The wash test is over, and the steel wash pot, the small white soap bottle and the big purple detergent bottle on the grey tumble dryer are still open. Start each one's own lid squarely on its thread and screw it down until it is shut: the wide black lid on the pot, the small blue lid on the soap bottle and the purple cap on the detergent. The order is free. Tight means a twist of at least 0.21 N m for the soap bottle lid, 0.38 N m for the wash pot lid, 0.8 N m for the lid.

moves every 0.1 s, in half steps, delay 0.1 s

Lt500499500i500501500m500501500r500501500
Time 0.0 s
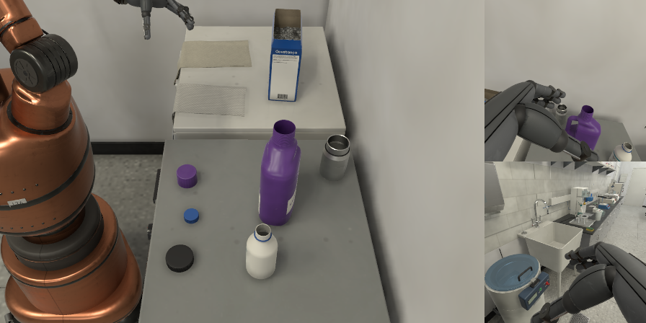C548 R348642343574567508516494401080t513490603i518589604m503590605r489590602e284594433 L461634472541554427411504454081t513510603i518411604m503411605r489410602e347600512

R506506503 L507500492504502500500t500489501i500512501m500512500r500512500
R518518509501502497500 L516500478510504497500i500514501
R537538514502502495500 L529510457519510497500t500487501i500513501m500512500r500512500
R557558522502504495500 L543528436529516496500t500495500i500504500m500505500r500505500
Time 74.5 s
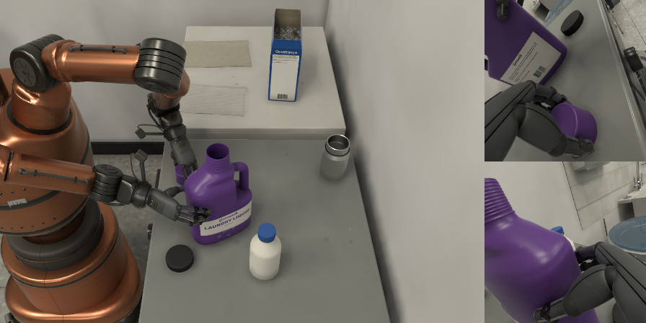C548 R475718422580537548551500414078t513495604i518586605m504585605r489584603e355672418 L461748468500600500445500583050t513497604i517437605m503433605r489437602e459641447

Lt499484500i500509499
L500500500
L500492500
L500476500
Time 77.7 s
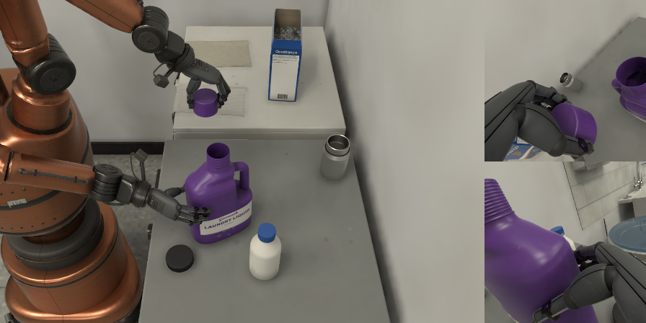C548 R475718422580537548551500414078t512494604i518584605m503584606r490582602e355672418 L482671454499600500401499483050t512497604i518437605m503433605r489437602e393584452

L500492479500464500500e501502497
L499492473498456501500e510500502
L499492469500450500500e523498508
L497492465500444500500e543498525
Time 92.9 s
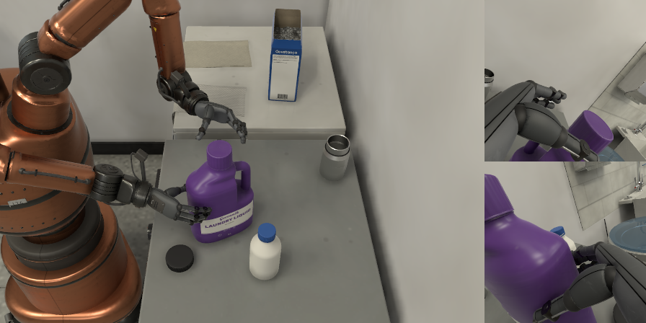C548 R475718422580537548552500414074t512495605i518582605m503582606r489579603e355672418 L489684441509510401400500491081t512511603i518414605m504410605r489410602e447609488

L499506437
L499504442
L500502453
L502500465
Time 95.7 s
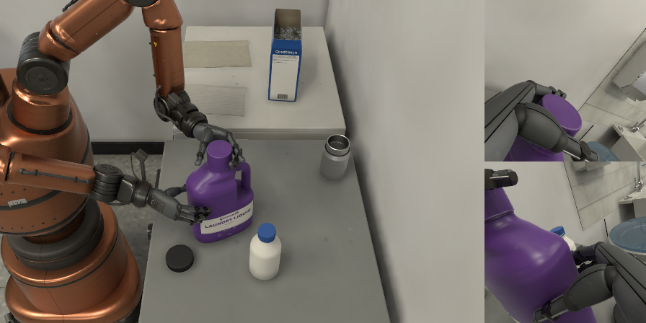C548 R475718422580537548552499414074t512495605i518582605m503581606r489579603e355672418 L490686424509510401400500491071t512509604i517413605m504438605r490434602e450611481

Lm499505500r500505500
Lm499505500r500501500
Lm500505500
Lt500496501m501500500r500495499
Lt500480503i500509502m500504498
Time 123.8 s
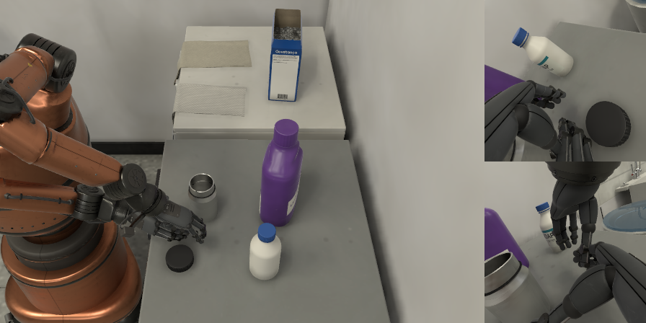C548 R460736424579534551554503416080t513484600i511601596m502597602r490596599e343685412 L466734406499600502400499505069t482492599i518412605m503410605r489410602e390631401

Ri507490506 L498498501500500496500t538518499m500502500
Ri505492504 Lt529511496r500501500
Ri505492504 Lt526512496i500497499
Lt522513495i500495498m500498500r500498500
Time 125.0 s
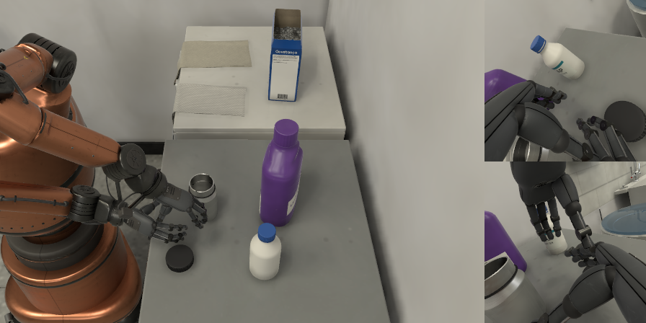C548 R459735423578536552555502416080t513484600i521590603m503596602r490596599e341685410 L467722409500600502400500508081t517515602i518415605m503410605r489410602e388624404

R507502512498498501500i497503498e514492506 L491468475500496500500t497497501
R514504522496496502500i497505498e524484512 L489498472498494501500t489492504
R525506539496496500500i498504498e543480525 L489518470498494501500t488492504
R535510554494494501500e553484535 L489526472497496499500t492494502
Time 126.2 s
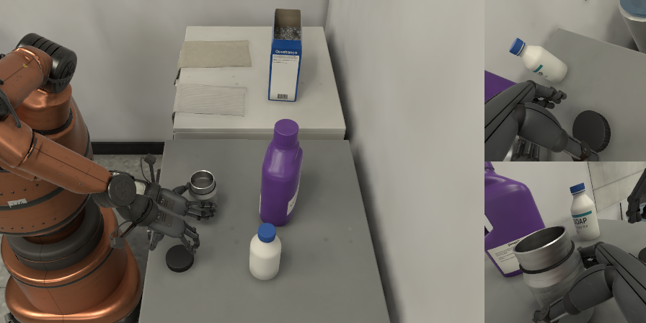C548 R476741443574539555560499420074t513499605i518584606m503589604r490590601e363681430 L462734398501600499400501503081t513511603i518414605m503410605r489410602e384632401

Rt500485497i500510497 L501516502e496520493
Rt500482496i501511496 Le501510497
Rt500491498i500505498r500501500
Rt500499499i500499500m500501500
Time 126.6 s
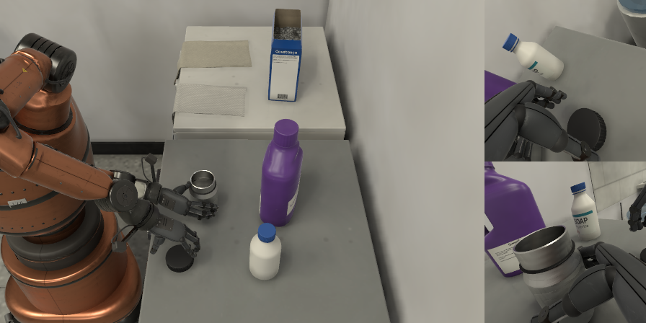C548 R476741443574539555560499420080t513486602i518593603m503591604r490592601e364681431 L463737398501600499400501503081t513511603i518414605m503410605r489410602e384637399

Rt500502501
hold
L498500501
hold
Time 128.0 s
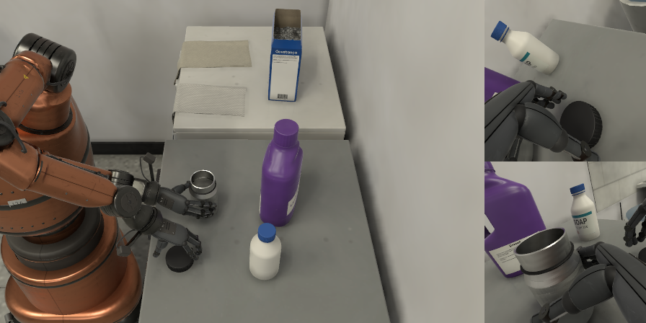C548 R475740443574538555560500420080t513489603i518589604m503590605r490590602e363681430 L463745400500600500400500502081t513511603i518414605m503410605r489410602e384644397

L501524502e493536495
L501510502502500499500e492516498
Le500504500
hold
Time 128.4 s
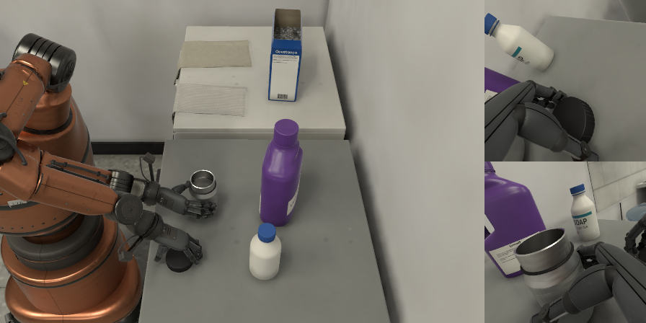C548 R475740443574538555560500420080t513489603i518589604m503590605r490590602e363680430 L463749400500600500400500502081t513511603i518414605m503410605r489410602e382651396

Rt500504501i500498501m500495500r500495500 Lt500495501i500503500m500505500r500505500
Li500503500
Rm500495500 Li500502500m500505500
Rt499507501i500498501m500495500r500496500 Lt500493500i500499499m500505500r500504500
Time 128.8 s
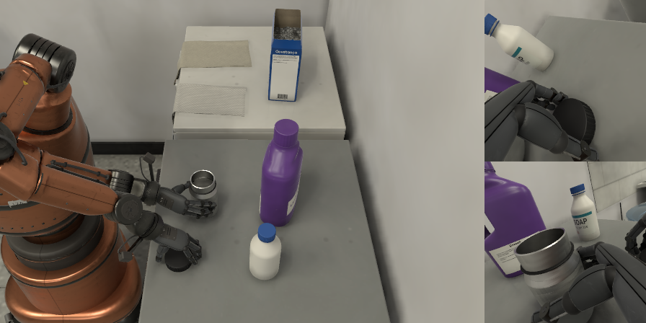C548 R475740443574538555560500420080t513493604i518588605m503586605r490586602e363681430 L463749400500600500400500502077t513506604i518420607m504415605r489414602e382651396

Ri500498501m500495500r500496500 Li500497498m500505500r500504500
Rt500506500m500499500r500495500 Lt500494500i500494498m500505500r500504500
Rt500504500i499500500m500501500r500496500 Lt500494500i500492498m500505500r500504500
Rt500499500m500499500 Lt500494500m500505500r500504500
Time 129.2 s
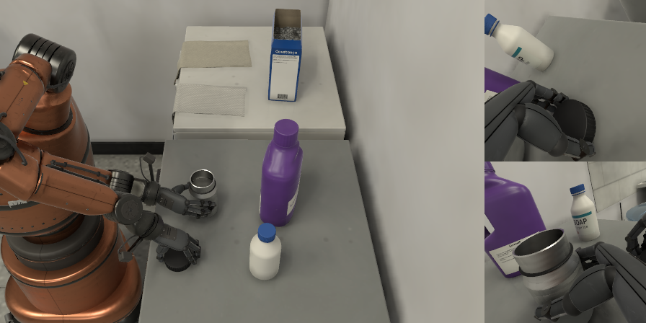C548 R475740443574538555560500420073t513499605i518587605m503583605r490581602e363681430 L463749400500600500400500502068t513500604i517420607m504420605r489419602e382651396

Rt500505501i500496501m500497500 Lt500494500m500505500r500505500
Rt500512501i500492502m500494500 Li500499500m500501500r500502500
Rt500516501i500491502m500494500r500498500 Lt500490500i500505501m500503500
Ri500494501r500497500 Lt500484500i500508502m500505500
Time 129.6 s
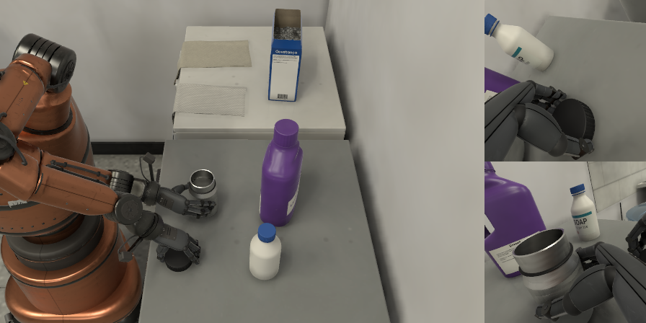C548 R475740443574538555560500420070t513500605i517584606m503582605r490580602e363681430 L463749400500600500400500502067t513497604i517414605m504421605r489423602e382651396

Rt501515500i500494501m500493500 Lt500484500i500508502m500507500
Rr500497500 Lt499485499i500506501m500510499r500503500
Li500505501
Rr500496500 Lr501504500
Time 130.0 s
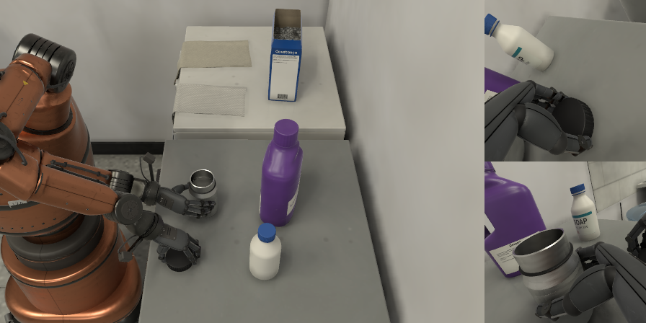C548 R475740443574538555560500420069t513500605i517582606m503582605r490580602e363681430 L463749400500600500400500502061t514494605i518421607m503420605r489422602e382651396

Lt499485499i500502500r501504500
L498490501m501510500
L498474501
L500450500500496500500
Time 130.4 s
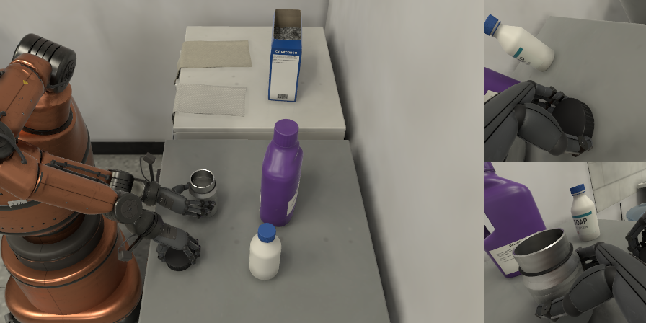C548 R475740443574538555560499420069t513500605i517582606m503581605r490579602e363681430 L463747400500600500400500502061t514494605i518422607m503420605r489423602e382650396

L503426501500486500500
L504408507500468500500
L507398512500452500500
L510396519500440500500e577370581
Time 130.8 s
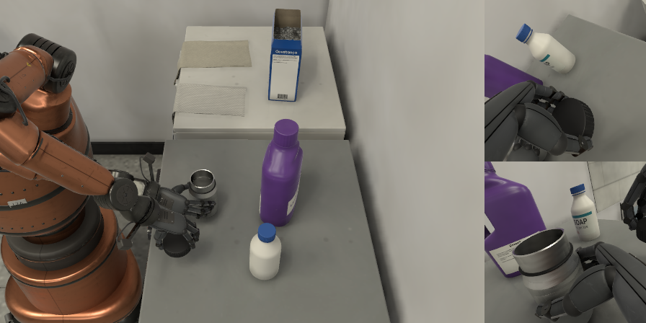C548 R475740443574538555560499420069t513500605i517582606m503581605r490579602e363681430 L464731401500600500401500485061t514494605i518422607m503420605r489423602e388630402

L511404530500434500500e565404576
L508424545501432502500e559432568
L512442561503432501500t498485499e560454561
Rt500516500i500496501 L515464580502434499500e557470551
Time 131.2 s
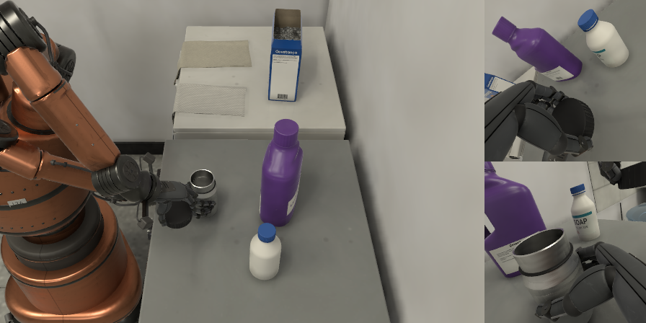C548 R475740443574538555560499420069t513500605i517582606m503581605r490579602e363681430 L466712409500600500420500439061t514494605i518422607m503420605r489423602e403607418

L517480595502434499500e557482544
L517494604500434500500e559490543
L517500604500436500500e556496538
L515502592500444500500e551498536
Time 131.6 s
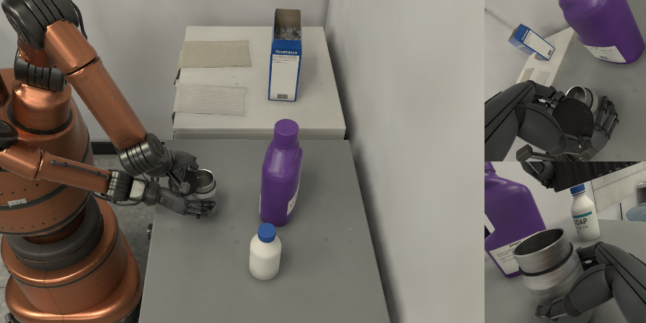C548 R475740443574538555560499420069t513500605i517583606m503581605r490579602e363681430 L469709430500600500459500409061t513494605i518422607m503420605r489423602e415602429

L510502565501460502500e537500528
L504500538503478501500e520502517
Le507502505
L500500504500498500500
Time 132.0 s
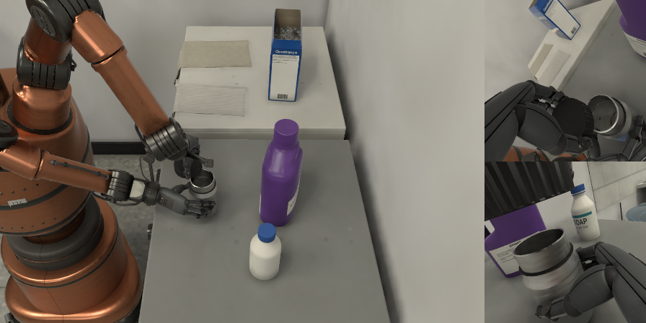C548 R475740443574538555560499420069t513500605i517583606m503581605r490579602e363681430 L471709443500600501484501401061t513494605i518422607m503420605r489423602e423602435

hold
hold
L511506499
L521516498e521516498
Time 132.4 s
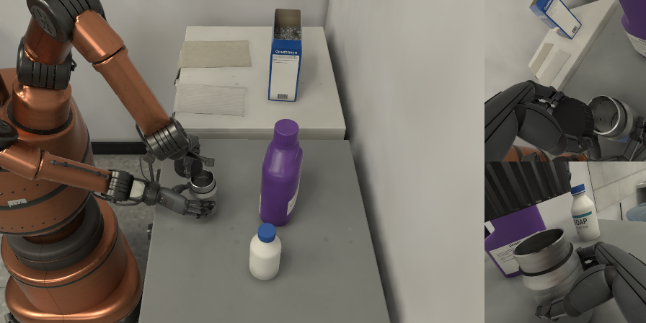C548 R475740443574538555560499420069t513500605i517583606m503581605r490579602e363681430 L471709443500600500484500401061t513494605i518422607m503420605r489423602e424602435

L533526498e530526493
L536530499e531532490
L526528498e526526493
L513522500e519518497
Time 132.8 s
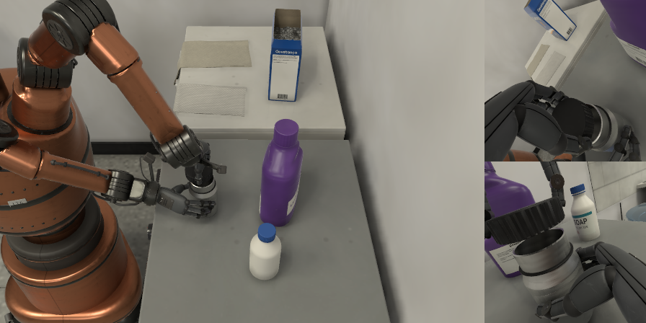C548 R475740443574538555560499420069t513500605i517583606m503581605r490579602e363681430 L478715443500600501484501401061t513494605i518422607m503420605r489423602e429608434

L504512500
hold
hold
hold
L498504501
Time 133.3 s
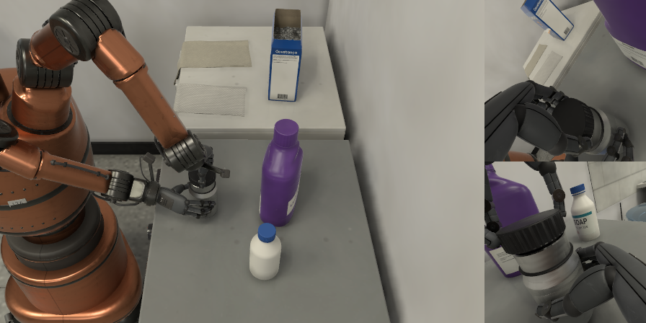C548 R475740443574538555560499420069t513500605i517583606m503581605r490579602e363681430 L479717442500600500484500401061t513494605i518422607m503420605r489423602e432610433

L497508499
Rt499516501i500497501r501496501 L497512499
L500510500
L500506500
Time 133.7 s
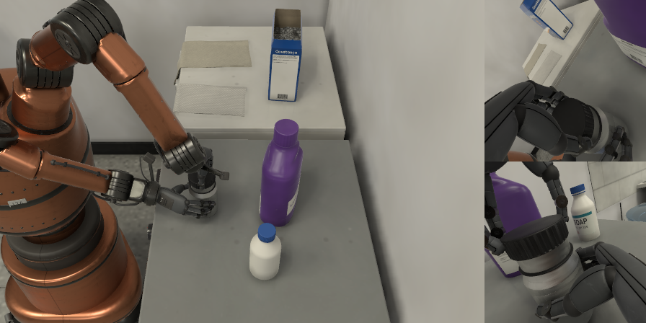C548 R475740443574538555560499420069t513500605i517583606m503581605r490579602e363681430 L479719442500600501484501401061t513494605i518422607m503420605r489423602e432611432

hold
Rr500498500
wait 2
L498504501
L498510501e508506502
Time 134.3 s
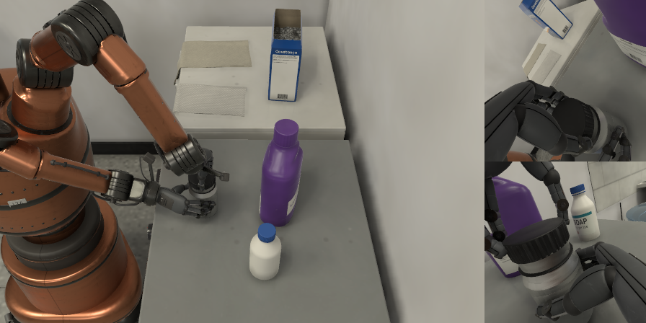C548 R475740443574538555560500420070t512500605i517584606m503581605r490579602e363681430 L479720442500600500484500401061t513494605i518422607m503420605r489423602e432612432

L500514500e512508505
L501512502e511508503
L500508500t498485499i498502501m501510500r501504500
hold
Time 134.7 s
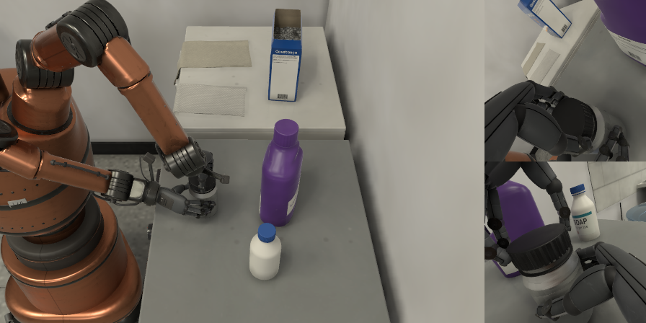C548 R475740443574538555560500420070t512500605i517584606m503581605r490579602e363680430 L479722442500600500484500401061t513494604i518421607m504420605r489423602e434613432

hold
hold
L497506499500522500500t498482499i500505501m501511500
L496506497500548500500t498479498i500507501r500505501
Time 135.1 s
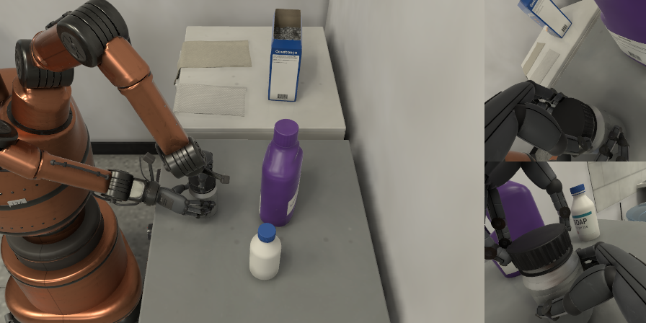C548 R475740443574538555560500420070t512500605i517584606m503581605r490579602e363681430 L479722442500600501482501402062t513494604i517420607m504421605r490423602e434613432

L498504496500568500500
L499504498500576500500
L497506499500568500500t499478497i499504500m501511499r501504500
L497506499500558500500e465496473
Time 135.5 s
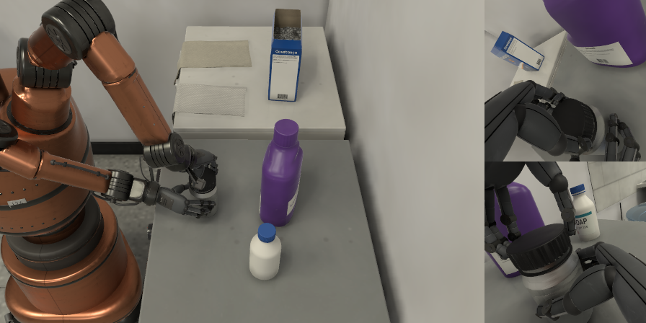C548 R475740443574538555560500420069t512500605i517584606m503581605r490579602e363681430 L479722442500600501438501422061t512495605i517423607m504421605r489423603e429609432

L499504498500554500500e457506457
L499504498500548500500e458512454
L498504501500540500500
L496504502501536502500
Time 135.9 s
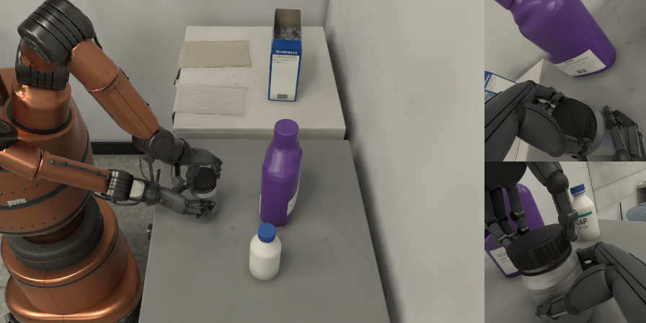C548 R475740443574538555560500420069t512501605i517584606m503581605r490579602e363681430 L478723441500600501414500449060t513495604i517423607m504421605r489424602e421609425

L500504500498536501500
L500504500498540501500
L498504501500554500500
Rt500515500i499496501r500497500 L497504499500568500500
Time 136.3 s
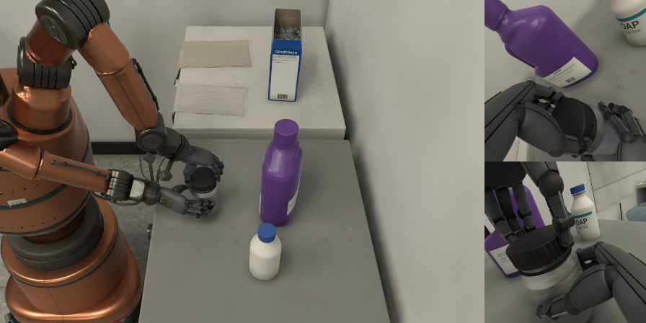C548 R475740443574538555560499420069t512501605i517584606m503581605r490579602e363681430 L477723442500600501403500476060t513495604i517423607m504421605r489424602e427605434

L497504499498578501500
L498504501496582502500
L498504501496584500500
L498504501497584499500
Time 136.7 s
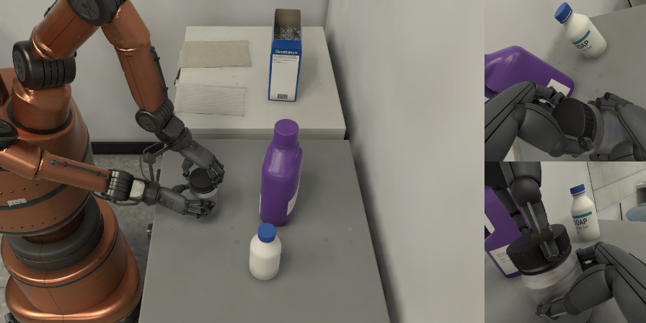C548 R475740443574538555560499420069t513501605i516585606m503582605r490579602e363681430 L476723442500600501405499533060t513495604i517423607m504421605r489424602e436603450

L498502501498584501500
R500500500 L501502502498586501500
L501504502497586499500
L499504503497584499500e524524507
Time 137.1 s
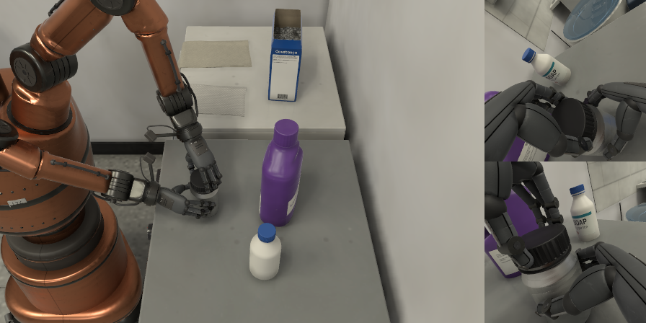C548 R475740443574538555559499420068t514502605i516585606m503582605r490579602e363681430 L476723443500600501442499582061t513495604i517423607m504422605r489424602e441604461

Rt498513500i501495501m501492501r500496501 L499504503498584501500t498477498i501503501m500510500
L501504502498586501500
L502504504498586501500
L502504504498586501500
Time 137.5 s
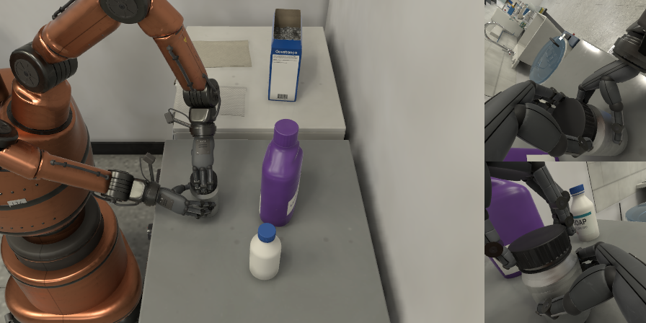C548 R475740442575538555559499420068t513502605i517584606m503582606r489579603e363681430 L476723444500600501501499600061t514495604i518423607m503422605r489424602e446608462

Rt497513500r501497500 L503504501498586501500
L503504501498584501500
L503504501498574501500
L503504501498562501500
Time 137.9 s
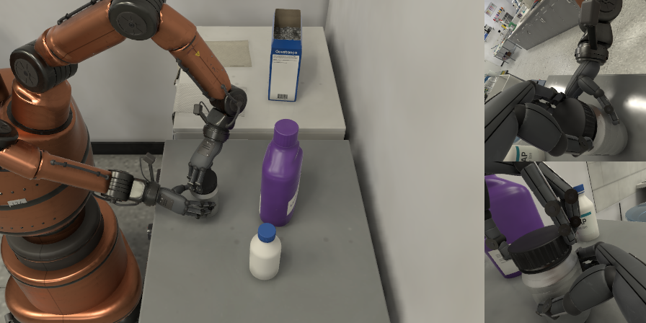C548 R475740442574538555559500420068t513502605i517584606m503582606r490579602e363680430 L476723445500600501558499581061t514495604i518422607m503422605r490424602e450615458

L502504499498540501500
Lt496477497i499503500
hold
hold
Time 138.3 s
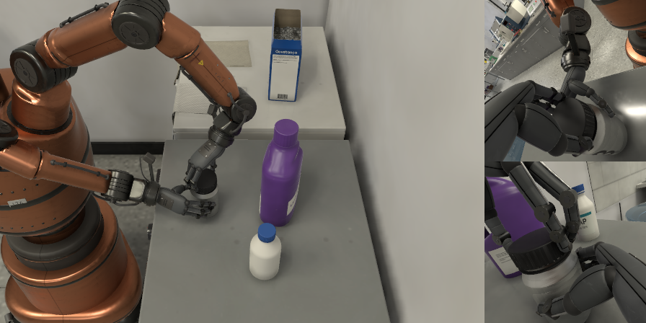C548 R475740443574538555559500420068t513502605i517584606m503582606r490579602e363680430 L477723445500600501575499566060t514495604i518422607m503421605r490424602e451618455

L500500496t496481498m501509499
Rt499524498i500489502m500488499r500495500 L500496496t498492500i500501500m500504500r500501500
Rt500539493i500480502m501484499r500493501 L498496496498502501500t500501500i500499500m500499500r500499500
Rt500541492i500479502m501483499r500492500 Lt500503500i500497500m500497500r500497500
Rt500542491i500479502m501482499 Lt500504500i500496500m500495500r500495500
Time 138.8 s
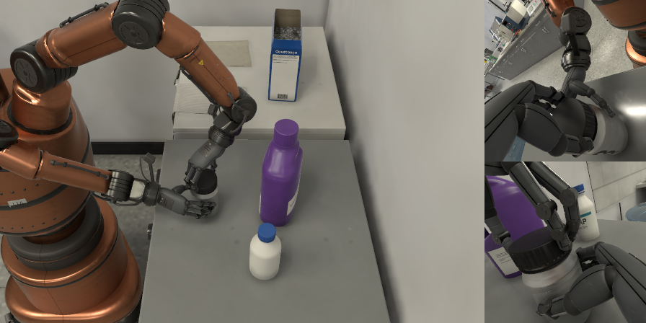C548 R475740442574538555559500420066t513503605i517583606m503582605r490579602e363680430 L477722445500600501575499566062t514496604i518422607m503421605r489424602e451618455

L499498498500498500500t499516498i500494499m500490500r500488500
Rr501492500 L499498498500478500500t498516497i500494498
Rt502542491 L497498499500454500500t498513497i500494498r500492500
L497498499500428500500t499502500i500495499
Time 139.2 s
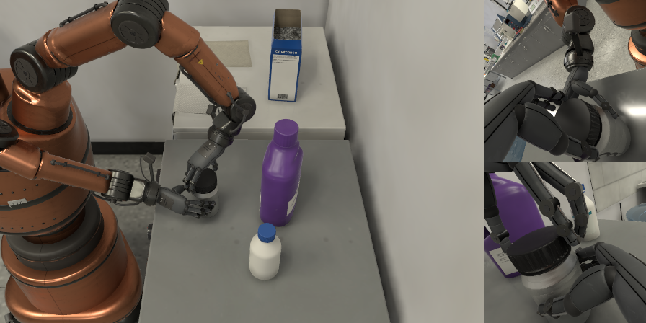C548 R475740443574538555560500420066t512503605i517581606m504581606r490578602e363680430 L477722444500600500571500570081t514509603i518416606m503412605r489413603e451617455

L496498497500410500500
L496498497502404499500t500497501
L497500495502402499500i500499500
L499500494500404500500
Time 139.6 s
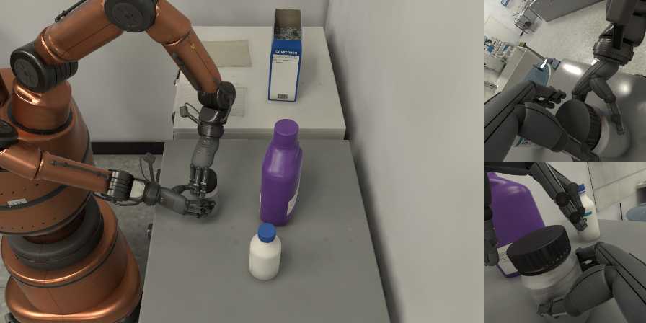C548 R475740443574538555560499420066t512503605i517582606m504581606r490578602e363681430 L476722444500600500517500599081t513512603i518413605m503411605r489410603e447611460

L500498496500408500500
L502498495500412500500
L501500497502416499500e478484480
L501500497502416499500e471490450
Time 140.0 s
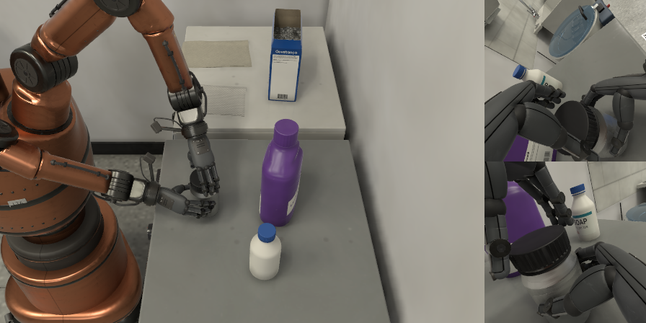C548 R475740443574538555560499420066t512503605i517582606m504581606r490578602e363681430 L476722442500600500449500586081t513511603i518411604m503410605r489410603e442605462

L504498498502414499500e464494428
L505498497502414499500
Rt503542491m499483499r500492501 L508498498501412497500
L509500500501412497500
